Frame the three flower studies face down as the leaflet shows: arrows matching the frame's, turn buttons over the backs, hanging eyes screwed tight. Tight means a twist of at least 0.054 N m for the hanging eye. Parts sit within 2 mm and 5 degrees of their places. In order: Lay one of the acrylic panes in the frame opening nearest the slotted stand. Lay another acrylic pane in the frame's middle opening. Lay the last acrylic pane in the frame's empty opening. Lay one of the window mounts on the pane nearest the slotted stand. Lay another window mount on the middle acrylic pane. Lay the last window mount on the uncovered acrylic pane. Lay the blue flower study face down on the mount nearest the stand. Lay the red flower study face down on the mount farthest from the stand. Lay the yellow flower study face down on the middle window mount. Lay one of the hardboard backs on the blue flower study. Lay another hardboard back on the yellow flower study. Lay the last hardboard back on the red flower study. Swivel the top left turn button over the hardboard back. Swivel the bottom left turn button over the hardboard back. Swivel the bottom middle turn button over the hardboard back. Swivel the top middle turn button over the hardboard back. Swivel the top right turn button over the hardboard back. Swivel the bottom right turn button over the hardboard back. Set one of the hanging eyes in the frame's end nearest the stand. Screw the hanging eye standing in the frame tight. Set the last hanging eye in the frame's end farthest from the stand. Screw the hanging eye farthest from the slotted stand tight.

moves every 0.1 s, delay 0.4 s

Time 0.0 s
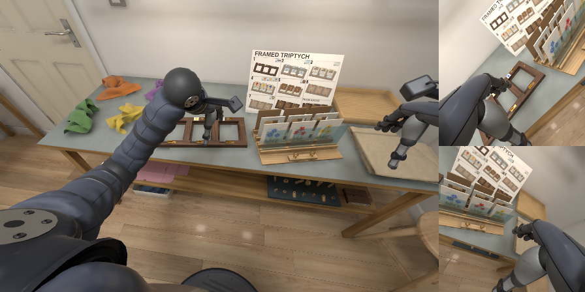C549 R595579318500600500535500594096t515488623i521606624m504606625r487607622l472604602e633567240 L496599352500600500465500406096t515512623i521394624m504394625r487393622l472396602e432608318

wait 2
Ri501500500r500489501l500498501
Ri502500500m501500500r500458494l502476507
Ri502500500m502500500r502437467l506446496
Rm502500500r503449447l507439468
Rr502476456l505461455
Rl501489465
Rr500500496l500501484
Rt500501500i501498501m500499500r500501496
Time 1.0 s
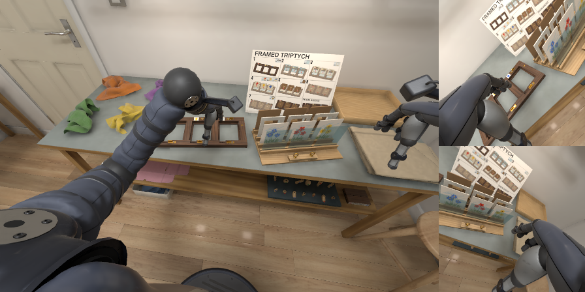C549 R595579318500600500535500594096t515488623i523605624m505606625r488563614l474577609e633567240 L496599352500600500465500406096t515512623i521394624m504394625r487393622l472396602e432608318

R496506497500499500500t500509501i501488501m500491500r500501496l501500497 L491500501499498500500e488496500
R490516493500498500500t500511501i500486501m500488500 L476500502498496500500e469488499
R482527488500497500500t500515501i500488500m500488500 L459501503498493500500e447478495
R476535484500496500500t500512500i500490499m500488500l500500499 L446502504497490501500e431466489
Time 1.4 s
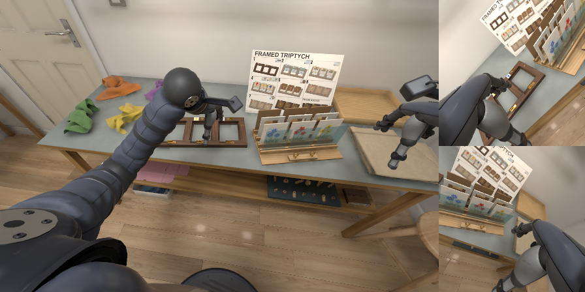C549 R595579318500600500535500594096t515488623i523606624m506606625r490539570l478539563e633567240 L496599352500600500465500406096t515512623i521394624m504394625r487393622l472396602e432608318

R474539482500495500500t500513500i500489500m500488500 L440501504496489501500e428460480
R475540481500495500500t500514500i500488500m500488500 L439501505495489500500e438466472
R479534484500496500500t500513500i500487500m500488500 L440501505495489500500
R485524489t500510500i500488500m500488500 L440502505496489501500
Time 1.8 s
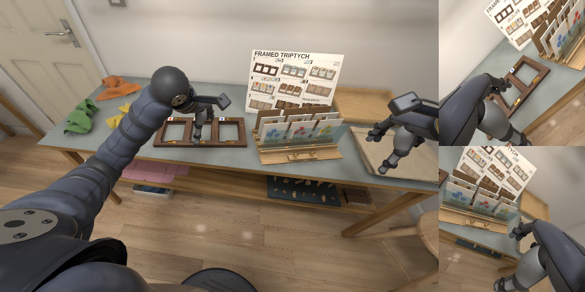C549 R591585316500600500533500594079t515499624i524591626m506595625r490540566l479539560e633569238 L486599353500600498470498404096t515512623i521394624m504394625r487393622l472396602e419603317

R491513494500498500500t500509500i500488500m500488500 L441502505496489501500
R496505498t500509500i500495500m500488500 L443501505496490501500
Rt500508500i500495500m500495500 L451500504497491501500
Rt500503500m500496500 L464501503498493501500e488492480
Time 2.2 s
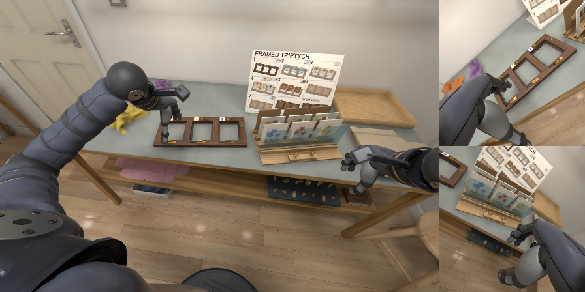C549 R581601308500600500527500596048t515516624i524577625m506580625r490540566l479539560e633576233 L461600355500600491487491401096t515512623i521394624m504394625r487393622l472396602e392588307

Rt500501500i500498500 L478501502498496501500e495501489
Rt501510497i499494498m500493498r500500498l500500499 L490501501499498501500e499502496
Rt500503499i500498499m500498499r501500500l501500500 Le500500500
Rt500500501i500501500m500501500r500500501
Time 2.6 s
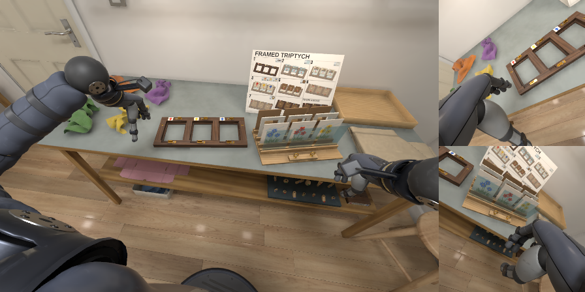C549 R578605307500600500525500597027t515525625i524567625m506567626r490540566l479539560e633578232 L439600357501599486500486401096t515512623i521394624m504394625r487393622l472396602e378577292

Rt499496501r500500501l500500501
B503500503
B513500514
L500500501 B527501531
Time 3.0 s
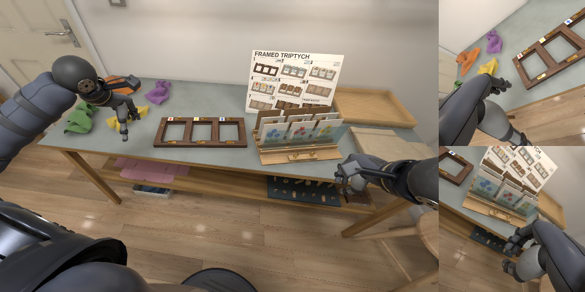C549 R578605307500600500525500597015t516532623i523562624m506562625r490540565l478539559e632578232 L431601358501599484506484401096t515512623i521394624m504394625r487393622l472396602e376578289

R500502504 L499502503 B541502547
B551503557
R499501504 B557503563
B558503564
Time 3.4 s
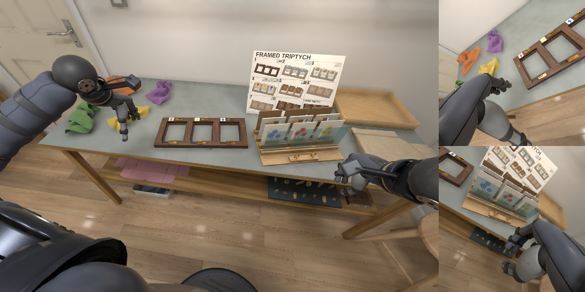C549 R578605307500600500525499597020t515529624i524564625m506564625r490540566l478539560e633578235 L431601358501599485506485401096t515512623i521394624m504394625r487393622l472396602e376577290

L499499499 B555503560
B547502552
B535501539
R500499497 L500499498 B520501522
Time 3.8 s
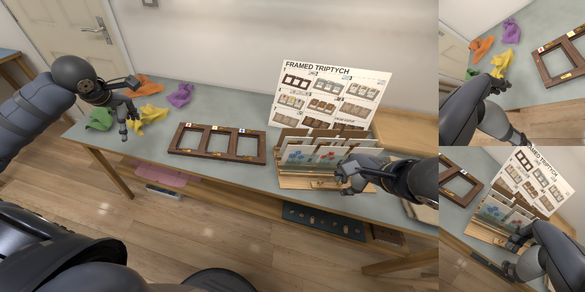C549 R578605307500600500525500597020t515529624i524565625m506565625r490540566l478539560e632578232 L430601357501599484506484401096t515512623i521394624m504394625r487393622l472396602e376578289

hold
L501497496
R500499496
hold
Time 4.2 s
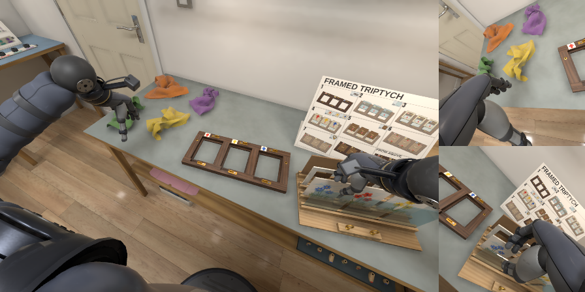C549 R578605307500600500525500597021t515529624i524565625m506565625r490540566l478539560e632577232 L430601357501599484506484401096t515512623i521394624m504394625r487393622l472396602e376578287

hold
hold
hold
hold
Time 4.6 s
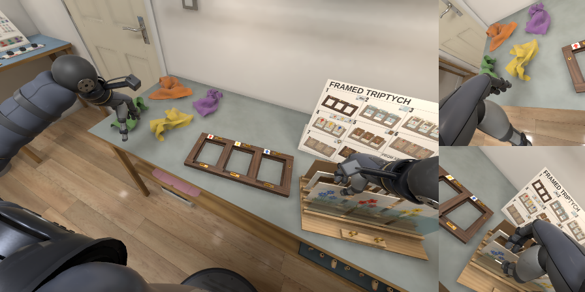C549 R578605307500600500525500597021t515529624i524565625m506565625r490540566l478539560e632578233 L431600358501599485506485401096t515512623i521394624m504394625r487393622l472396602e376577290

hold
hold
R500508501i500501500
R500517501t501505499i500499500m500498499r500500499l501500499
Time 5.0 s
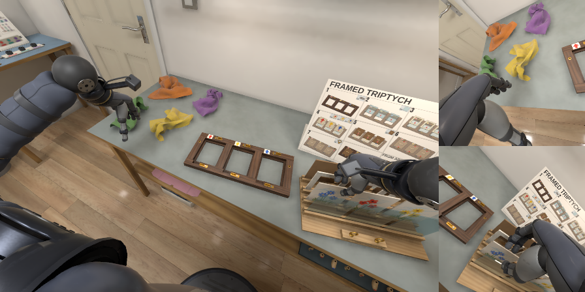C549 R578605307500600500525500597021t515529624i524565625m506565625r490540566l478539560e632578232 L431601358501599484506484401096t515512623i521394624m504394625r487393622l472396602e376577289

R501525502t500503500i500498500m500497500r500501500l501500500
R501529502i500496500m500497500
R500529502i500499500m500499500
R500524501t501507498i499497499m500497499r500500498l500500498
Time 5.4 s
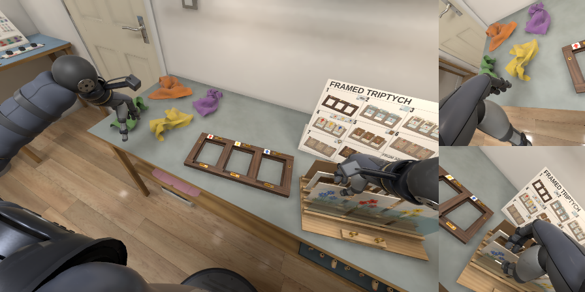C549 R578606307500600500525500597021t515529624i524565625m506565625r490540566l478539560e632578232 L431601358501599484506484401096t515512623i521394624m504394625r487393622l472396602e376577289

R500517500t501500500i499500500m501500500r500499500l500500499
R500510500t500504499i500498500m500498500r500500498l500500499
R500505500t499500502i501498501m500497501r500500501l500500501
Rt499501501i501497500
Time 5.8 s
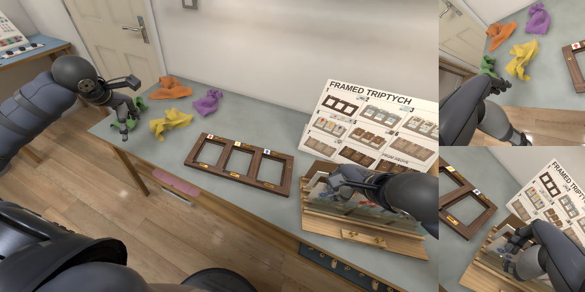C549 R578618308500600500525500597015t515532624i524562625m506562625r490541566l479539560e631583230 L431601358501599484506484401096t515512623i521394624m504394625r487393622l472396602e376577289

Rt500501501i500496500m500496500
Rt500505500i500495500m500495500
Rm500495500
Rt500505500i500495500m500495500
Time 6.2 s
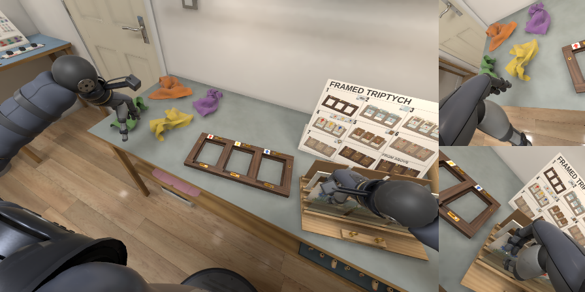C549 R578623308500600500525500597009t515536623i523560625m506560625r490540565l479539559e631585228 L431601358501599484506484401096t515512623i521394624m504394625r487393622l472396602e376577289

Rt500501500m500499500
Rt500506498i499498499m500497498r500500499
Rt501512495i499497498m500495497r500500497l500500497
Rt502516494i499495497m499494496l501500497
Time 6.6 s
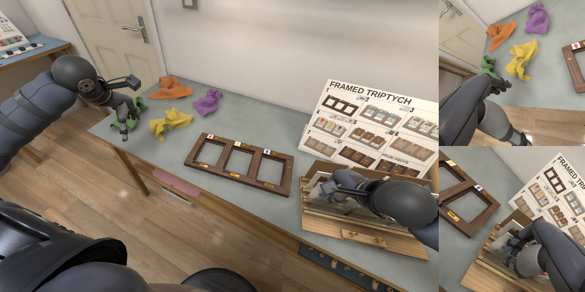C549 R578623308500600500525500597002t515538625i524555625m506555626r490540566l479539560e631585228 L431601358501599484506484401096t515512623i521394624m504394625r487393622l472396602e376577289

Rt502514495r500500497
Ri498494498m499492496r500500497l501501498
Ri498494498l500500498
Rr500500497l500500498
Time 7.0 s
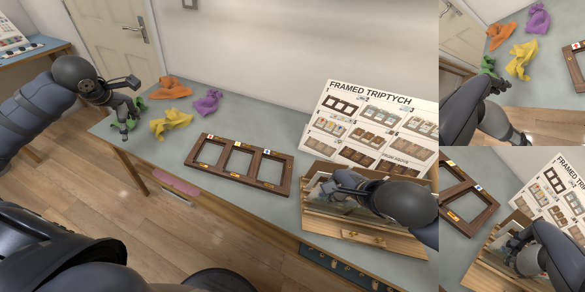C549 R578623308500600500525500597000t515539625i524554625m506554625r490540566l479539559e631585228 L431601358501599484506484401096t515512623i521394624m504394625r487393622l472396602e376577289

R500499500t501514495r500500497l500500498
R500492500
R499484500r500501497l500501498
R498478500
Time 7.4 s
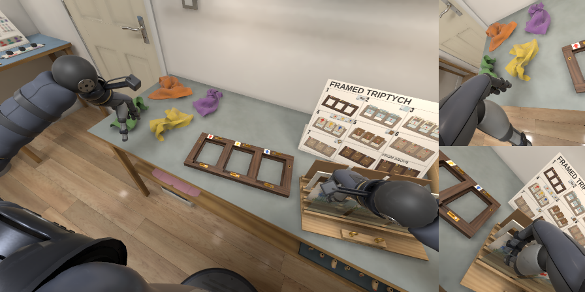C549 R578623308500600500525500597000t515540624i523554625m506554625r490540562l479540556e631585228 L431601358501599484506484401096t515512623i521394624m504394625r487393622l472396602e376577289

R493476500499500500500
R473483502496501500500r499501499l500501499e490503538
R452494505494502500500e476512561
R442501511493502499500e463514572
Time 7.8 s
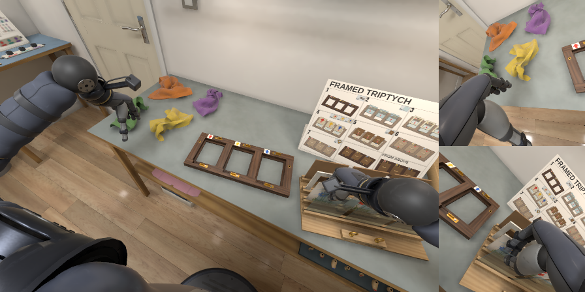C549 R579621308500600500525500597000t515540624i523554625m506554625r491540559l479540553e631584229 L431601358501599484506484401096t515512623i521394624m504394625r487393622l472396602e376577289

R443502519492502498500r500502499l500501499e461499572
R454503533490502498500e463481566
R467504548489503499500e465472556
R483504559489503500500e467473544
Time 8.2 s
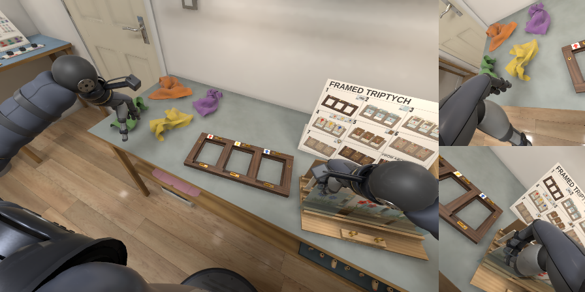C549 R567613309500600496526504596000t515540624i523554625m506553625r490541557l478541552e626585244 L431600358500599485506485401096t515512623i521394624m504394625r487393622l472396602e376577290

R495503564490503499500e469480534
R501503564491503499500e465488530
R502503561492502500500e462489528
R502503549494502500500e467490521
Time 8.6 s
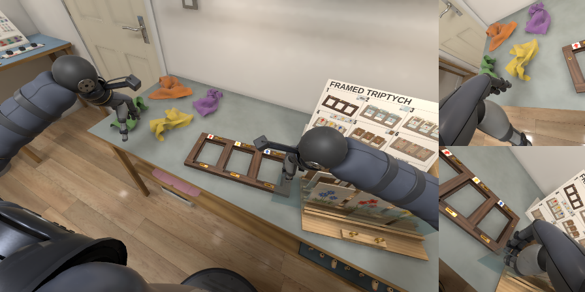C549 R548614322502598481530517594000t515540624i523554625m506553625r490543556l478542551e611580272 L431601358501599485506485401096t515512623i521394624m504394625r487393622l472396602e376577289

R502502534496501500500e474492515
R502502518
hold
hold
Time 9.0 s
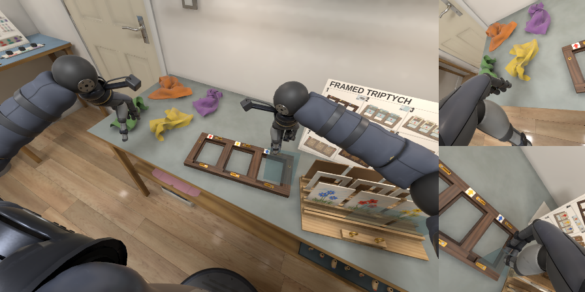C549 R546616348502594466534531589000t515540624i523554625m506553625r490543556l478542551e595573287 L431601358501599485506485401096t515512623i521394624m504394625r487393622l472396602e376577289

hold
hold
hold
R496505495498498502500
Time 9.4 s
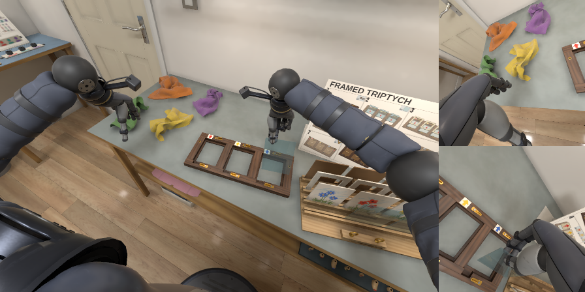C549 R547616358502593462535535587000t515540624i523554625m506553625r490543556l478542551e588570291 L431601358501599484506484401096t515512623i521394624m504394625r487393622l472396602e376577289

R492511491497496504500
R492515492497497503500
R494515495497499501500
R495510497
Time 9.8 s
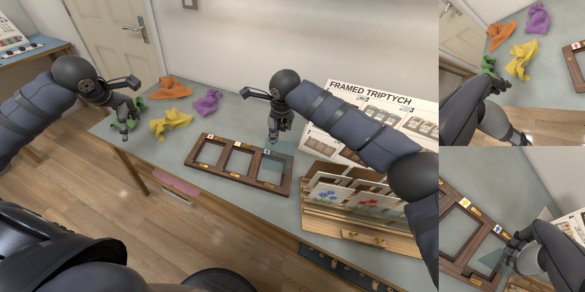C549 R547616358502593463535534587000t515540624i523554625m506553625r490543556l478542551e588571291 L431601358501599484506484401096t515512623i521394624m504394625r487393622l472396602e376577289

R495505499
R495502500500500501500
R496501500500500502500
R501500499501502504500
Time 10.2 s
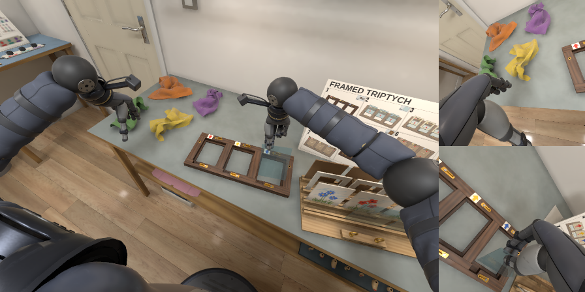C549 R544622355500591459530539587000t515540624i523554625m506553625r490543556l478542551e587574290 L431601358501599484506484401096t515512623i521394624m504394625r487393622l472396602e376577289

R506500497502503505500
R508501494503503506500
R508502492502503506500
R506505494499502505500
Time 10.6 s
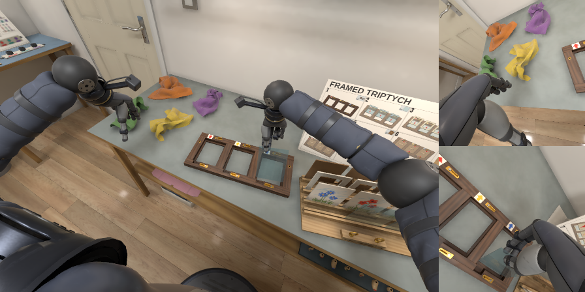C549 R542624354499591458530540587000t515540624i523554625m506553625r490543556l478542551e586575290 L431601358501599484506484401096t515512623i521394624m504394625r487393622l472396602e376577289

R504508499497501503500t501510497i499496499m500495498
R504509504494500502500t500504499i500499499m500498499
R504507507492500503500t500499500i500501500m500501500
R504505508492500503500t500498500i500502500m500502500
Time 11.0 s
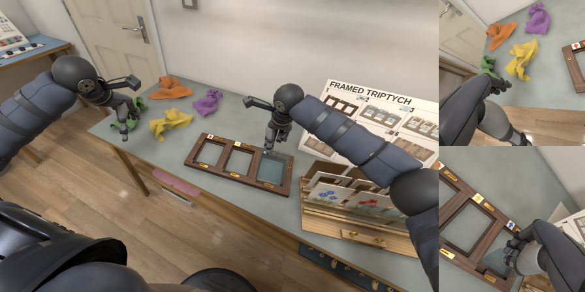C549 R544624352489592462530540587000t515540624i523554625m506553625r490543556l478542551e592578286 L431601358501599484506484401096t515512623i521394624m504394625r487393622l472396602e376577289

R504505506494500502500t500497500i500503500m500503500
R503505505499501501500t500496500i500504500m500504500
R503507506503503500500r500499502l500499501
R504512509t500491500i500509500m500510500r500497504l501498505
